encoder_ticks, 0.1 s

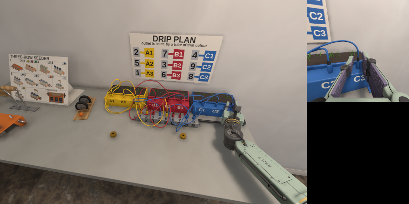R joints 87 82 -103 107 -22 -38 -77, 858 -315 91, 97 -26 -3, -26 -97 2, 22. Torso joints 608. Base. Head 9 38. Camera 241 14 550, 78 12 -62, 16 -99 0
3034,2984,873,3264,1799,1617,1177,22,608,0,0,2048,2151,2481

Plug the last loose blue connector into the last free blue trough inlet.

3071,2990,865,3319,1799,1601,1171,22,608,0,0,2048,2151,2481
